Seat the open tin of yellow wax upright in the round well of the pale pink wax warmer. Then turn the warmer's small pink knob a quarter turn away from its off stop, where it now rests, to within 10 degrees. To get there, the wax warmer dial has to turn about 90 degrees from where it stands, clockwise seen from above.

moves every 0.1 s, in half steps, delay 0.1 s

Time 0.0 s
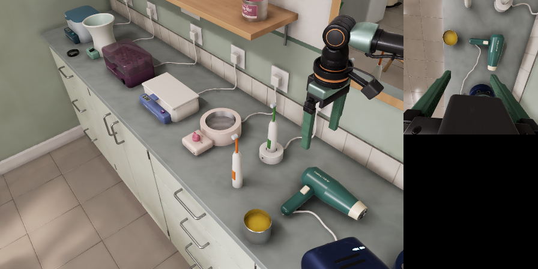C541 R552632389499600500580500560080

hold
R494514500503496505500
R482534499507490510500
R470554497512486516500
R461570497515482521500
R457580496518480524500
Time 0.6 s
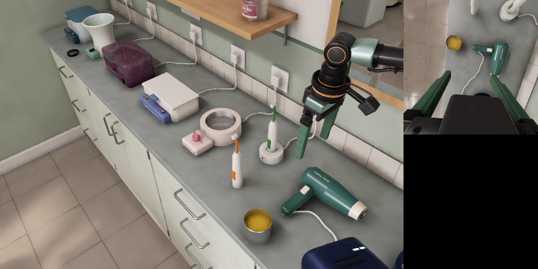C541 R547640389490599506575503566080

R456582495517480526500
R454580495519480527500
R454578495519480527500
R452580492519480527500
R452580492519480527500
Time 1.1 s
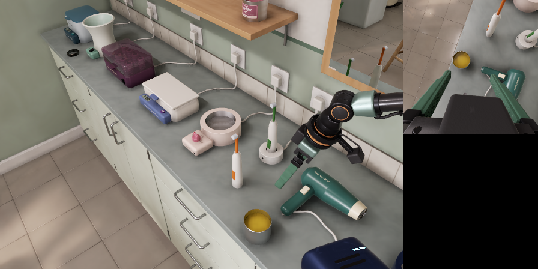C541 R535661388466592518560507580080

R452578492519482527500
R452580492519482527500
R454582493519482527500
R456582493520484525500
R466576494518486524500
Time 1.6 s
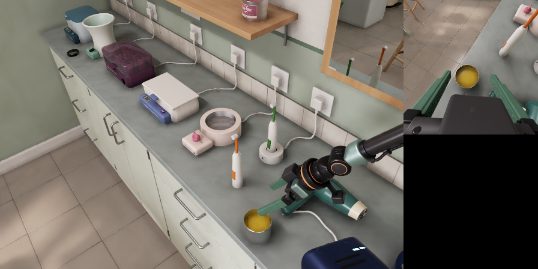C541 R523683387443578526545504589080

R478566496517490522500
R488544499513494514500
R494520498
R498504499
R500500500500500500500
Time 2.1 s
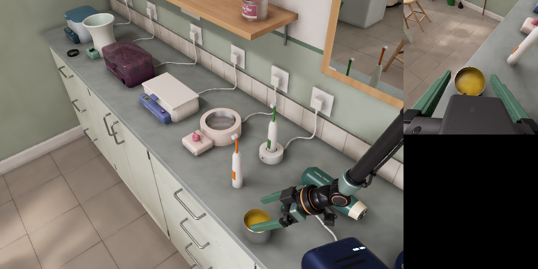C541 R519695386431567529539500592080

hold
R498508501
R494522505
R494536505
R497542503
R500540500
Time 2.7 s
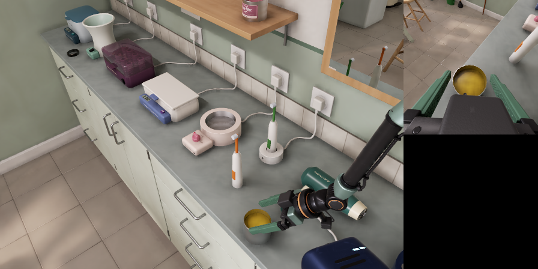C541 R518700387432567529539500592080

R500532500
R500518500
R500508500
hold
R500500500500500500484
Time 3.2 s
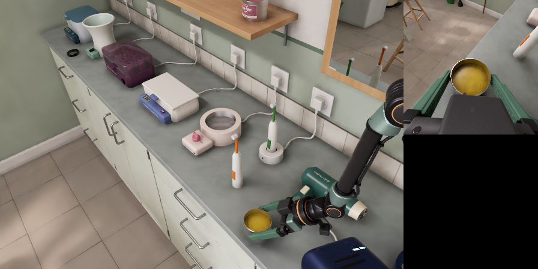C541 R518706387432567529539500592080

hold
hold
hold
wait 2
R496470505500502500500
R488436513
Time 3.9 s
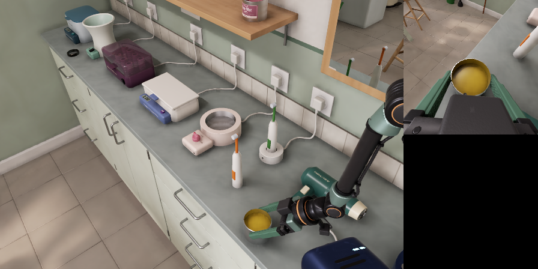C541 R518706387431567529539500592074

R474414526500504500500
R462408539500506500500
R450408550500506500500
R444414555501506502500
R441420560501506502500
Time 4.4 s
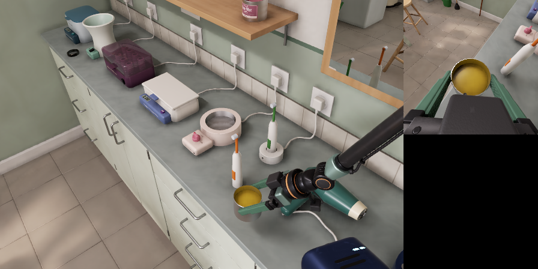C541 R510685394433568531542500591074

R437426565499506502500
R436434569500508500500
R436438577500508500500
R442450585502508501500
R446460593501510502500
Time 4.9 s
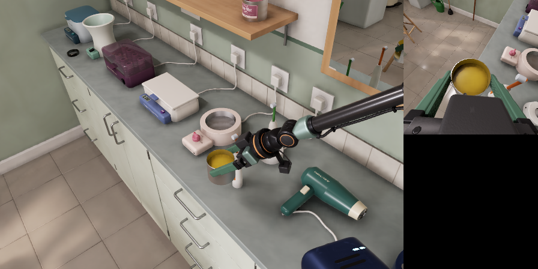C541 R494666411435568535548500588074

R458476602501512502500
R471492612501514502500
R487508615501516502500
R499520618501516502500
R509530617502516501500
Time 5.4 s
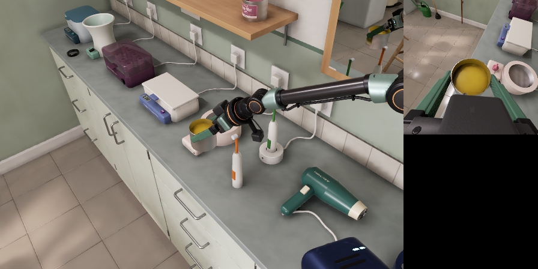C541 R484661438439567542557500582074

R519536614500516500500
R526540612502516501500
R528544610501516502500
R531548607501516502500
R534550606500516500500
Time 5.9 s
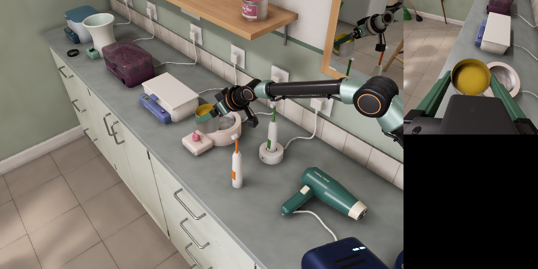C541 R488671467446567551568500573074

R537552602500514500500
R537552601502514501500
R532550584501512502500
R525544564501510502500
R514528537
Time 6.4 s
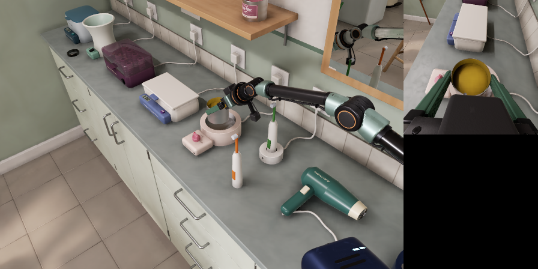C541 R496684492453567557577500564074

hold
hold
hold
R500514494
R500532487500498500500
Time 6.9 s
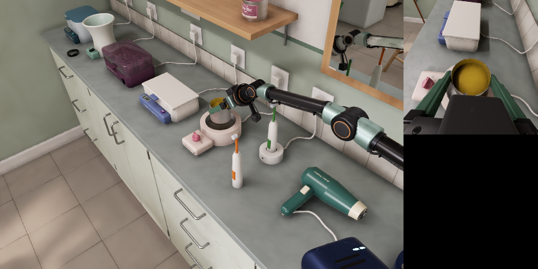C541 R498687497454567558579500562074

R499540489
R499536496
R500528500
R500518500500500500510
hold
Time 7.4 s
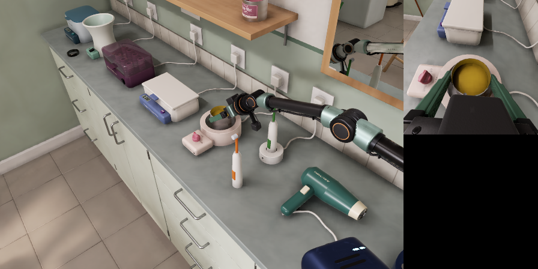C541 R498696495454567558578500562074

hold
R500502500
hold
hold
hold
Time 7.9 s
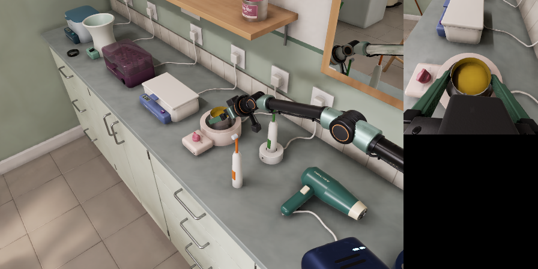C541 R498697495454567558578500562080

R503482497
R504464493
R507452492
R503454488499500502500
R478464477493506510500
R448480464486512519460
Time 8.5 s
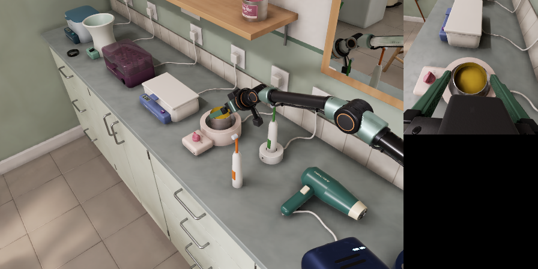C541 R499688494453566558578500562080

R433494458483514524460
R428504454482516526460
R427518451480516525460
R430532454480514525474
R447546466486510519500
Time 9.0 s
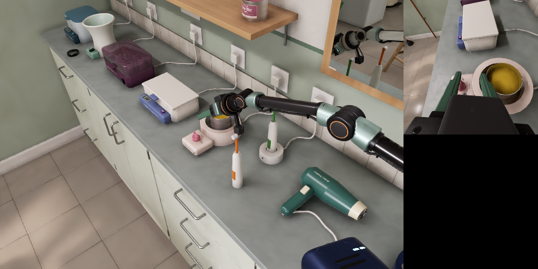C541 R483687483447565554583526550038

R469550478492506512500
R484534489
hold
R498502499500500500500
hold
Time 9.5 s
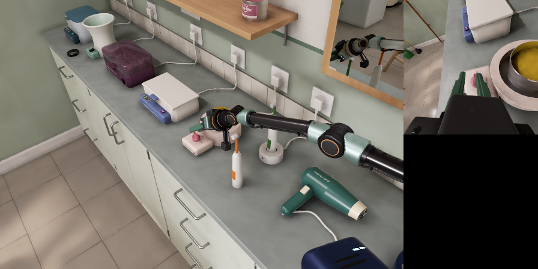C541 R475696478443563553582537543021

hold
R500514500498502501500
R500528500495504503500
R502534501
R502530501
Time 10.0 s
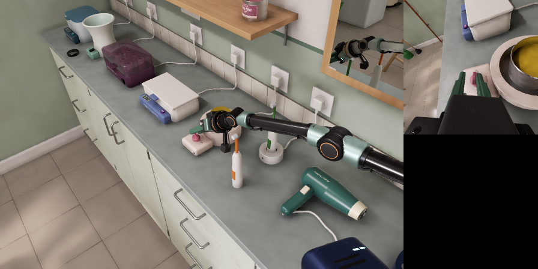C541 R475699478444564552582539541021

R501518498
R501510498500500500500
R501510496498500499488
hold
hold
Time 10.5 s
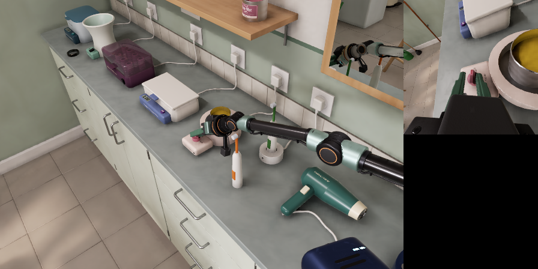C541 R475702478443563553582540541021

R499510496
hold
hold
R497508495500500500497
hold
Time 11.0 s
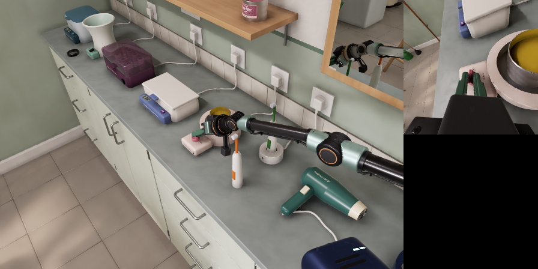C541 R475702478444563553582539541011

hold
R499508496490510507503
R501508498480522519500
R501510498466538530500
R501508496455548539500
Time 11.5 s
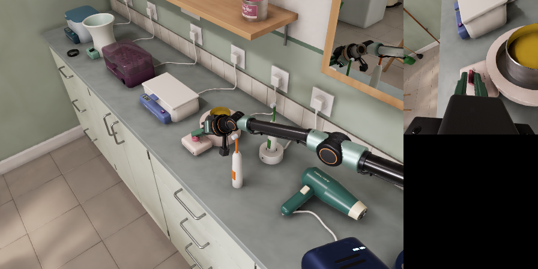C541 R475702479443563553582547532013

R500508494452552542500
R498510493454552543500
R497510495454550543500
R497510495455550541500
R497510495455550541500
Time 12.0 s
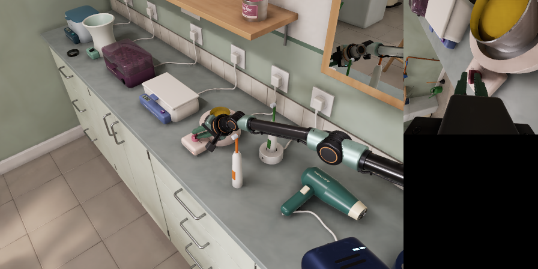C541 R476702479444563553560576474013

R499510496457550541500
R499508498462544537500
R501508498469534526500
R501508498483520516500
hold
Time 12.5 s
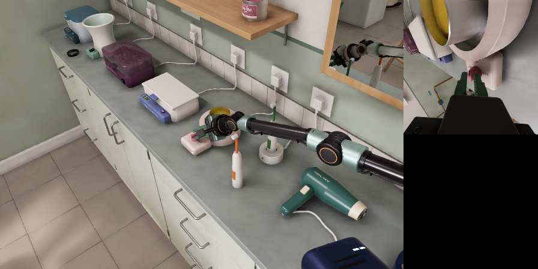C541 R475702478444564553516571432013

hold
hold
R502508501504494493500
R504508501510488488500
R504508501509490490500
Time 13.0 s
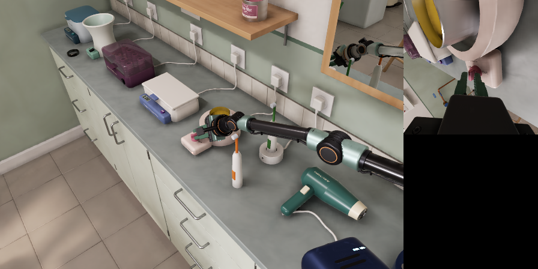C541 R475702478444563553514570430014

hold
hold
R500500500500500500500
hold
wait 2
R500500500
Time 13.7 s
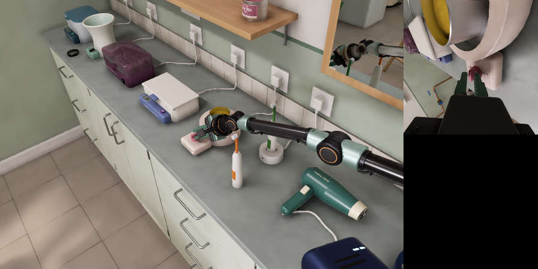C541 R476702478444564553520572434014

hold
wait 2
R500500500500500500504
hold
hold
R502486499
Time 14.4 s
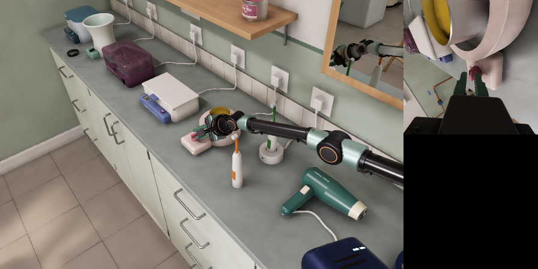C541 R476701478444563553520572434018

R505460497500500500540
R510432493500500500540
R519416485500500500532
R525412478
R526424476
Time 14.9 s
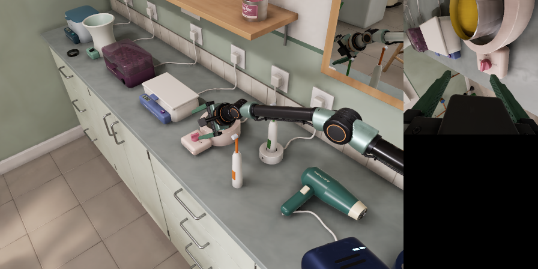C541 R479687476444563553519573434080

R521448479
R512476489
hold
hold
R500500500
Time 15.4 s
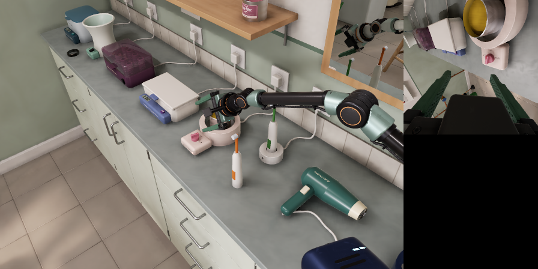C541 R482678473444563553520573434080

hold
hold
hold
hold
hold
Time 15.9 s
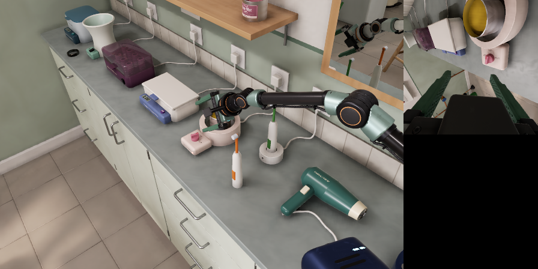C541 R482678473444564553520572434080

hold
hold
hold
hold
hold
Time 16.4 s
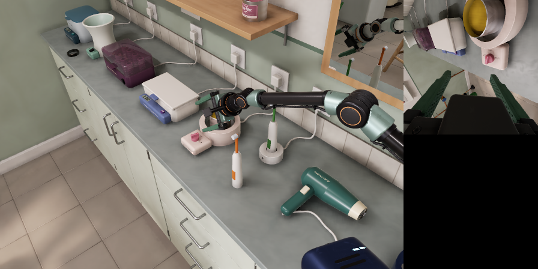C541 R482678473444564553520572434080

done
